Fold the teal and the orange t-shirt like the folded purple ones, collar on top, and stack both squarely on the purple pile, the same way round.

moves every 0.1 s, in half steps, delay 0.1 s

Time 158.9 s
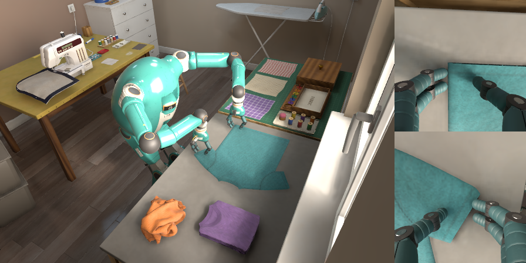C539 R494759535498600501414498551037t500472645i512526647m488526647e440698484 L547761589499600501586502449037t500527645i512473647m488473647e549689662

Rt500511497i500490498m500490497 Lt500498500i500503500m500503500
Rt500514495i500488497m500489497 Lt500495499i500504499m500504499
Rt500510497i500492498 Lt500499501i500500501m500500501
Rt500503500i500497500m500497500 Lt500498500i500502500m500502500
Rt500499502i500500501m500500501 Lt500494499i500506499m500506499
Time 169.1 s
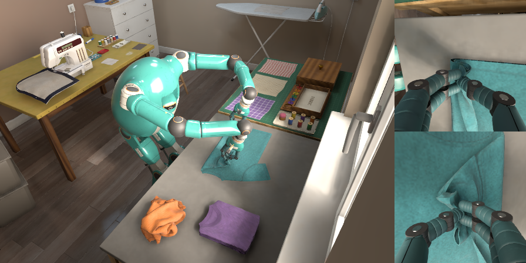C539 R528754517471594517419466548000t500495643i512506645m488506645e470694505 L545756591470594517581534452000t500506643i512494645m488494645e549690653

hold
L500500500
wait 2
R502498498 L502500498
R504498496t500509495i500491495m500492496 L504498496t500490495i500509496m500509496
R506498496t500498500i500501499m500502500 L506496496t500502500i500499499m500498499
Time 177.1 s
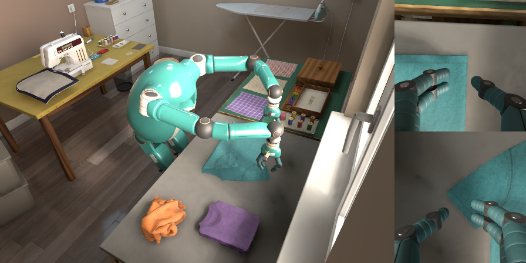C539 R574749491498600502414497551032t500475646i512524647m488524647e501690496 L590750567498600501586502449031t500525645i512477646m488477646e574685639

hold
R500506500 L500506500
R500514500 L500514502
R502524500 L498526502
R502532500 L498532502
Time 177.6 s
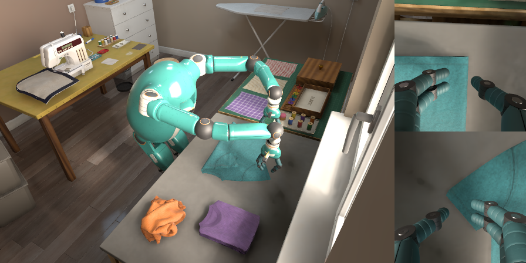C539 R574752491498600502414497551032t500475646i512524647m488524647e501691496 L590753567498600501586503449031t500525645i512476646m488477646e574687639

R500534500 L498534502
R500532498 L498532504
R502526498 L498526502
R500520500 L498520502
R500510500
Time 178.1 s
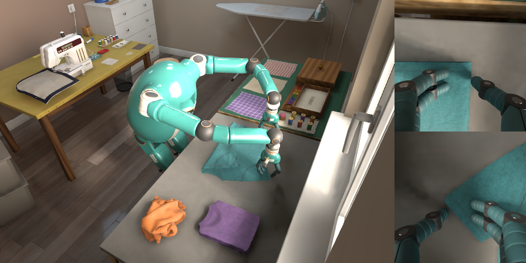C539 R574759491498600502414497551032t500475646i512524647m488524647e501695497 L589761568498600501586503449031t500525645i512476646m488477646e574691639

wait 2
L502502500
L502504500
L500504500
hold
Li500500501m500499501
hold
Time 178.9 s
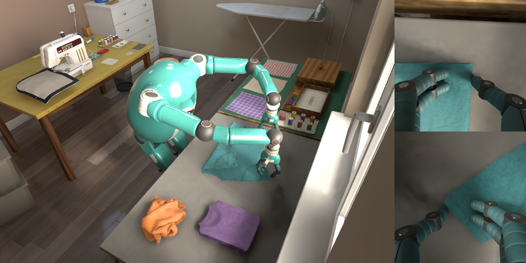C539 R574759491498600502414497551032t500475646i512524647m488524647e501695497 L589761568498600501586503449031t500525645i512476646m488477646e574691639

Rt500501500m500499500 Lt500498500i500503501m500502501
R498502500t500505499i500497499m500496499 L498504500t500495499i500503499m500503499
R496504502t500504500i500496500m500496500 L496504502t500497500i500503500m500503500
R496504502t500505498i500496499m500496499 L496504504t500497499i500503499m500503499
R496502502t500513495i500490497m500490497 L496504502t500490497i500509498m500509498
R496502502t500520492i500484495m500484495 L496504502t500482493i500514496m500514496
R496502502t500518492i500485495m500485495 L496504504t500481492i500515495m500515495
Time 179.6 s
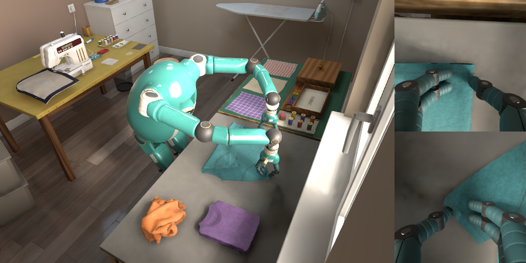C539 R573760492498600502414497551014t500485642i512516645m488516645e500696495 L588761568498600501586503449015t500516643i512483645m488484645e574691640

R496502502t500513495i500489496m500488496 L496502504t500486494i500513496m500513496
R494500504t500508498i500492498m500492498 L496500502t500491497i500509497m500509497
R494500504i500492498m500492498 L496500502i500508498m500509498
R494502502t500508497i500491497 L494502504t500491497i500509498m500509497
R496502502t500509496i500489496m500490496 L494502504t500490496i500509497m500510496
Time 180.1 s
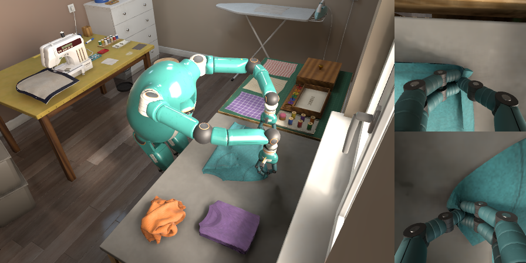C539 R572760493498600501414498551000t500496640i512508643m488507643e498696493 L587762569498600501586502449000t500505640i512493643m488493644e574691641

R496502504 L496502504t500489495i500510496m500511496
Rt500510496 Li500510496
Ri500489496m500490496 Lt500488495
Lt500488494i500511496m500511495
Rt500511495m500489496 Lm500512495
R500502500i500488495 Lt500487494
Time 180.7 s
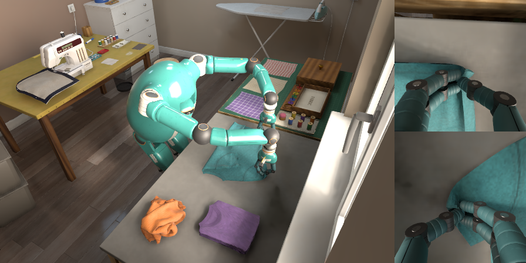C539 R571760493498600501414498551000t500497641i512508644m488506644e498696493 L586762570498600501586502449000t500505642i512494644m488494645e574691642

Rt500512494i500487495m500489495 Li500512495
Rm500488495 Lt500487493m500513494
Lt500486493
R500502500i500487494
R498498500t500513493 L498502502
R496494502 L498500502
R496486502 L496496502i500513494m500514494
R496480502m500488494 L496492502
R494478502 L498488502
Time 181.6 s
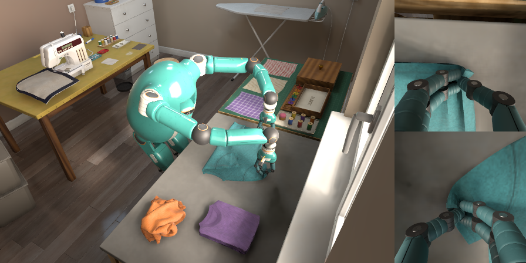C539 R570758493498600501414497551000t500496641i512507645m488505645e497694491 L585761570498600501586503449000t500505642i512494645m488494645e574690642

R494478504 L498488500t500485492
R494478504 L496488500m500514493
R494480502 L496490502
R496484502 L498492502
R498488502 L498494502
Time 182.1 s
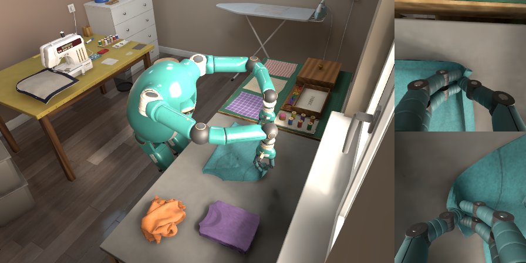C539 R569753494498600501414498551000t500496641i512507645m488505645e495692489 L585758570498600501586502449000t500505643i512494645m488494645e575689643

R498494502
hold
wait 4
R500500500
R500498500
R496490502 L498498500
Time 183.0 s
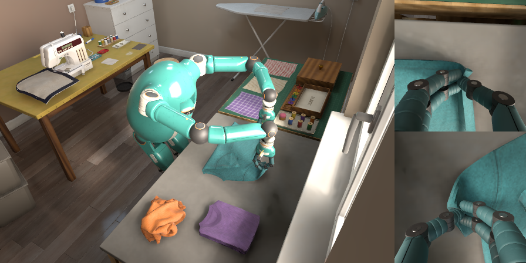C539 R568751494498600502414497551000t500496641i512507645m488505645e495691489 L585757571498600501586503449000t500505643i512494645m488494645e575689643

R488480506498500498500 L496494502498500498500
R480468512496500494500 L494492502496500494500
R472462516496498494500 L492490504496500494500
R468462518496500494500 L490490506496500494500
R468466518498500494500 L490492506496500494500
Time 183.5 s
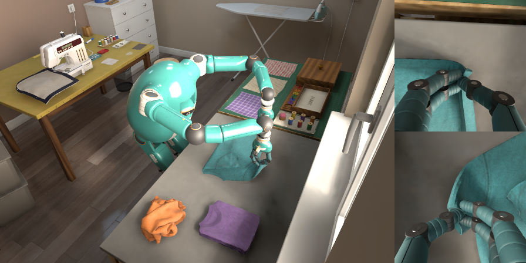C539 R563744497502600499414502550000t500496641i512507645m488505645e488687482 L583756571501600499586498449000t500505643i512494645m488494645e575687646

R466472520498500494500 L488494506496500492500
R462476521496500492500 L486494506496500492500
R458480521496500492500 L486492508496500492500
R458482523496500494500 L486492508496500492500
R456486525496500494500 L486494508496500494500
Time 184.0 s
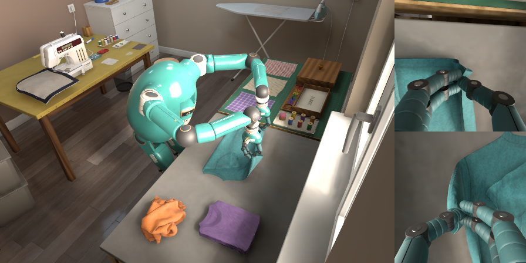C539 R554737502509600495414510550000t500496641i512507645m488505645e481684476 L580754573508600495586491450000t500505642i512494645m488494645e574686650

R456488525496500492500 L486498508496500494500e498490516
R456496523496500492500 L484500508494500492500i500514494
R456504521496500492500 L484500508494500490500
R456516523496500492500 L484504510496500492500
R458520523496500492500 L486504508496500492500m500515493
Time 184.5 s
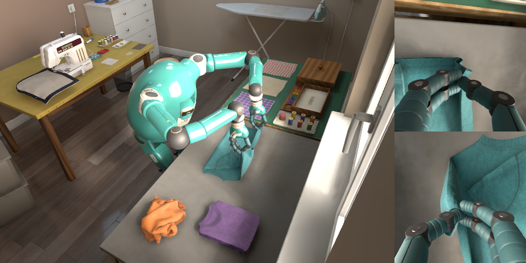C539 R543735508516598491415518550000t500496641i512507645m488505645e472682471 L576753575516598491585482450000t500505643i512494645m488494645e574684654

R458526521496500494500 L486506508494500492500
R462530521496500494500 L486504508494500492500
R466532520496500492500 L488506508496500492500
R468534518496500492500i500486494 L490506506496500492500
R470540516496500492500 L490508506496500492500i500514493
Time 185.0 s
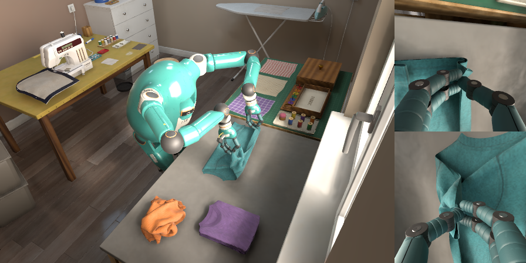C539 R531743514524596486417528549000t500496641i512507645m488505645e466686468 L573754577524596486583472451000t500505643i512495645m488494646e573685658

R474542514496500494500 L490508506496500492500
R482536510496500494500 L492506504496500494500
R488526508e498512498 L496504502498500496500
R494514504498500498500e502502500
R498504502
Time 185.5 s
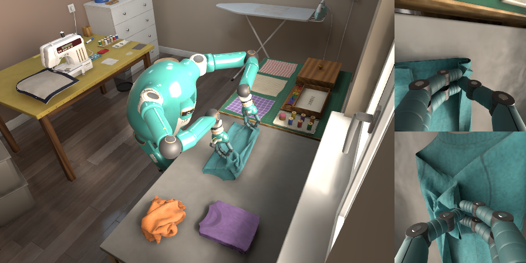C539 R526752517529594483419534548000t500496641i512507645m488505645e465691468 L571756578529594483581466452000t500505643i512495645m488494646e573687658

L500498500
hold
hold
R496500502
R490500506 L500502502
R484502510 L498502502
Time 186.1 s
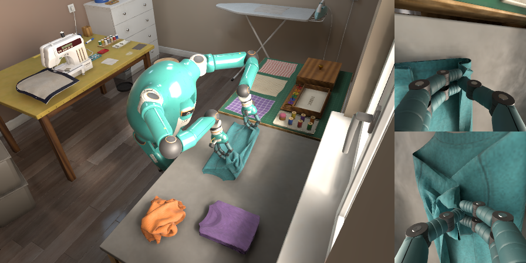C539 R525752518529594483419534548000t500496641i512507645m488505645e465691468 L571756578529594483581466452000t500505643i512495645m488494646e573687659

R480502512 L496502502
R478502514 L496502502
R478502514 L496502502
R482502512
R488500508 L498500502
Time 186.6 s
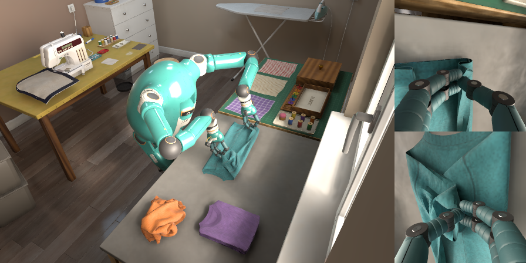C539 R520753521530594483419534548000t500496641i512507645m488505645e464692468 L570756578529594483581466452000t500505643i512495645m488494646e573687659

R494500504
hold
hold
hold
R498498502t500511494i500488494m500490495 L498500500t500486493i500512494m500513494
R496498502t500502499i500496498m500497498 L496498502t500495497i500504497m500505497
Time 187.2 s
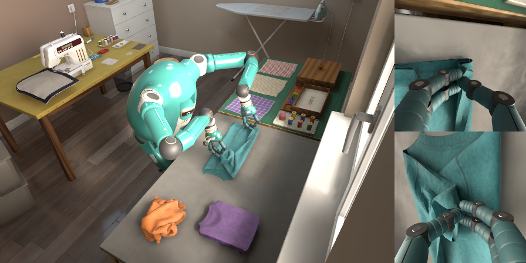C539 R519753522529594483419534548000t500496641i512507645m488505645e464692468 L570756578529594483581466452000t500505643i512495645m488494646e573687659

R496498502t500491503i500505501m500507501 Lt500508502i500494500m500494500
R496498502t500488504i500507501m500509502 L498496502t500509503i500493501m500493501
R496496502t500482504i500513501m500515502 L496496502t500517503i500486501m500486501e500490500
R496496502t500492502i500507501m500507501 L496496502t500508501i500493501m500493501
R496498502t500491500i500509500m500509500 L496498502t500510500i500490500m500490500
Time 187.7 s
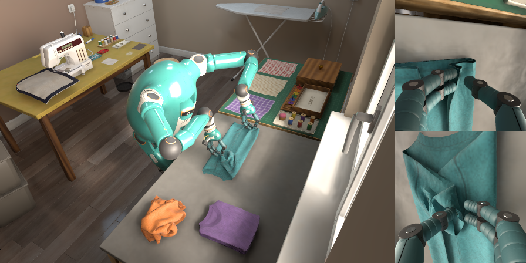C539 R518752522530594482419534547019t500481646i512517646m488517647e464692468 L568755579529594483581466452018t500519646i512484646m488483647e573685659

R496498502t500497500i500504500m500504500 L496498504t500503500i500496500m500496500
R496496502t500492500i500508500m500508500 L496498504t500508500i500491500m500492500
R496496502 L496498502m500494500
hold
hold
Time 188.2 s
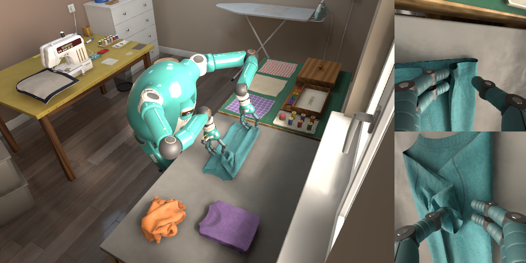C539 R517751523530594482419534548035t500473646i512525647m488525647e464691468 L568755580529594483581466452035t500527645i512474646m488475647e573685659

hold
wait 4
R506494496504500506500 L502496500502500506500
R514486492508500514500 L504492500508500512500
R524480488512500520500 L506488498512500520500
R530478484516500526500 L506490498516500526500
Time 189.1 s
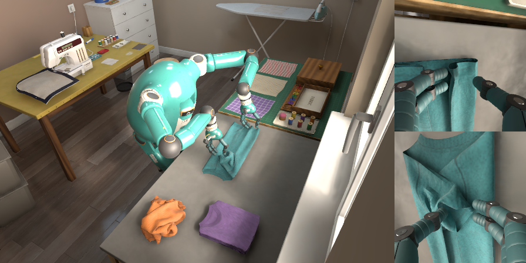C539 R519749522521597488416524549037t500472646i512526647m488526647e465689468 L568754580521597488584476451037t500527645i512474646m488474647e573684658

R532484482518500530500e514482504 L506492498518500530500
R532490482518500530500 L506496498518500530500
R534498482516500530500 L504500498518500530500
R536504480516500530500 L504504500518500530500
R534510482518500528500 L504508500518500530500
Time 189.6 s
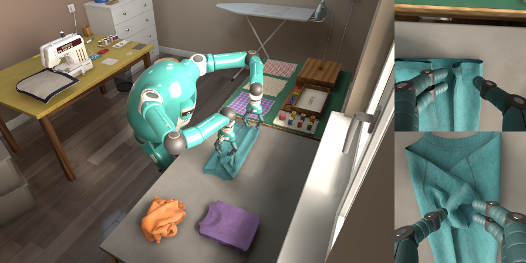C539 R527747517492600504414492550037t500472646i512526647m488526647e472688471 L569753580493600504586508449037t500527645i512474646m488474647e574685652

R526514486518500528500 L504512500518500528500
R514526494514500524500 L502516502514500524500
R504536498512500520500 L498518504512500520500
R494530502508500514500 L494514506508500514500
R488516506504500508500 L492506506506500508500
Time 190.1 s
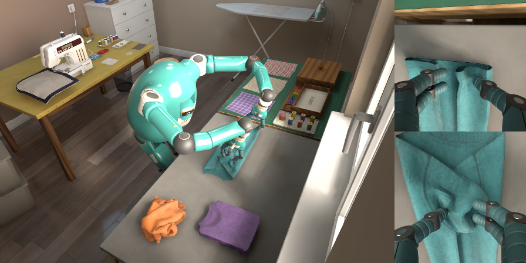C539 R530753516472594517418467548037t500472646i512526647m488526647e479694475 L568757581472595516582532452037t500527645i512474646m488474647e575689645

R480506512 L488502508
R470502518 L482502512
R462500521 L480502512
R458498523 L480500512
R460500523 L480500512
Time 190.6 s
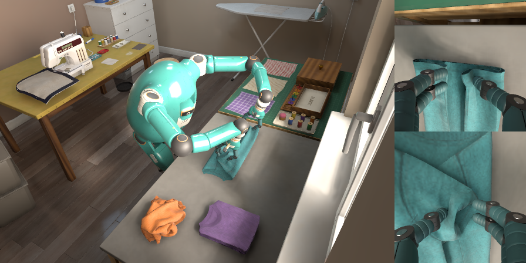C539 R522754521471594517419466547037t500472646i512526647m488526647e475694473 L563757583471594517581534452037t500527645i512474646m488474647e574689647

R462500523 L482500510
R462500523 L484500510
R460500523 L484500510
R460500521 L484500510e500492508
R464500522 L486498508
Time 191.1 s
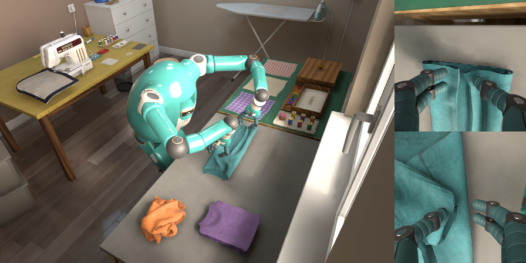C539 R511754527471594517419467547037t500472646i512526647m488526647e470694470 L559757586471594517581534452037t500527645i512474646m488474647e574689650

R470500518 L488498508
R476500514 L488498508
R484492510500500498500 L488492506498500498500
R490482506498500494500e494480496 L490482506496500494500
R492468504496500492500 L490468506496500492500
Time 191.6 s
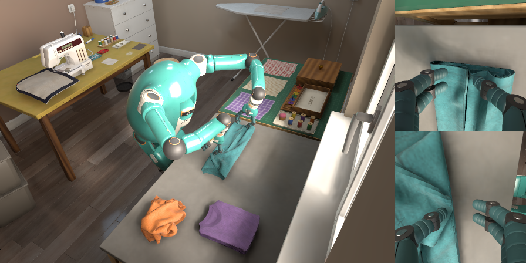C539 R506753530472595517418468548037t500472646i512526647m488526647e468694469 L556755588472595516582532452037t500527645i512474646m488474647e574688652

R494458504494500492500 L490458506496500492500
R496460502496500494500 L494460504496500494500
R498472500498500496500 L496472502498500496500
R500484500 L498486500
L500494500
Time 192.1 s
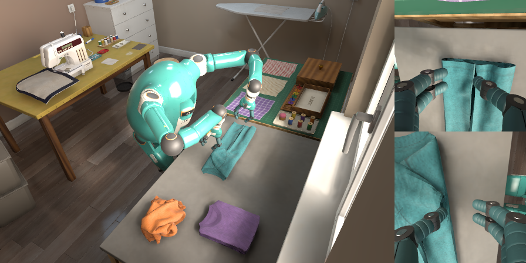C539 R504744531478597513416475549037t500472646i512526647m488526647e467687468 L554747589478597513583526451037t500527645i512474646m488474647e574682655

hold
hold
R510500492498500496500 L502500496496500496500
R522500484494500492500 L506500490494500492500
R534500474492500488500 L508500484492500488500
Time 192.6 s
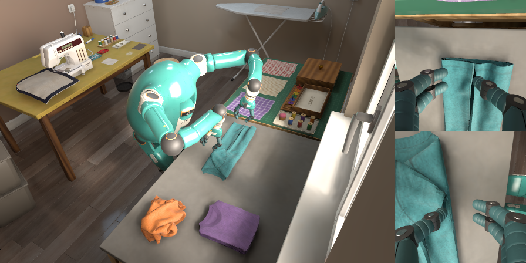C539 R506744530480597512416476549037t500472646i512526647m488526647e467687468 L555746588480597512584523451037t500527645i512474646m488474647e574682655

R542502471490500484500 L510502480490500484500
R544502469490500482500 L512502478490500482500
R542502469488500482500 L512504480490500482500
R540504471488500482500 L512504480488500482500
R538504475490500480500 L512504482488500482500
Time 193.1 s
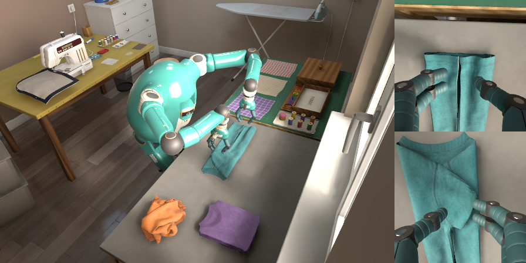C539 R517744521494600503414494550037t500472646i512526647m488526647e467686468 L558747583495600503586506450037t500527645i512474646m488474647e574681654

R536506476490500480500 L514506482490500482500
R534506476488500482500 L514508482490500482500
R532508478488500482500 L514510482488500482500
R530508480490500482500 L514510484488500482500e500498500
R528512482490500484500 L514514484490500484500
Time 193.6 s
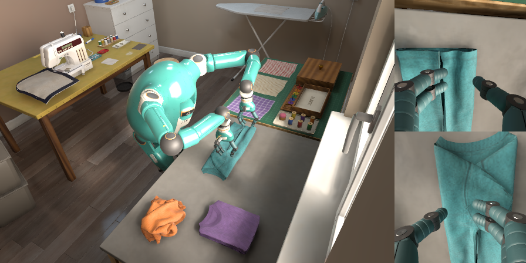C539 R527746515512599493414514550037t500472646i512526647m488526647e466687468 L562749578512599493585486450037t500527645i512474646m488474647e574682654

R526518484492500486500 L516516482492500486500
R522532486494500488500e500512500 L514528484494500490500
R518540490496500490500 L512536486494500492500
R512538494 L508534494
R504528498 L506522498
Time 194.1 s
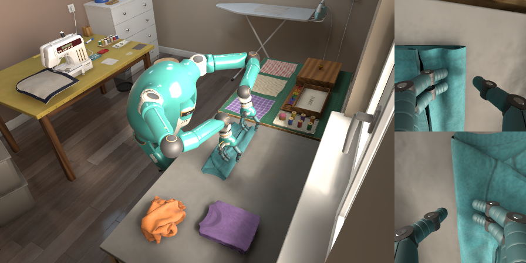C539 R534754511522597487417526549037t500472646i512526647m488526647e466691468 L566757574522597487583474451037t500527645i512474646m488474647e574686652

R500514498 L502512500
hold
R500500500
hold
hold
R502500498 L504500498
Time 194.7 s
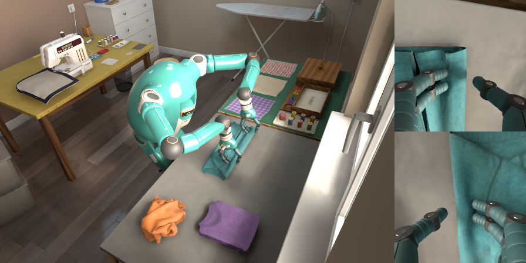C539 R534756511523597487417526549037t500472646i512526646m488526647e466692468 L567758574522597487583474451037t500527645i512474646m488474647e574687652

R506500496 L506500496
R510500494 L508500494
R512500492 L510500492
R514500492 L512500492
R514500492 L514500492
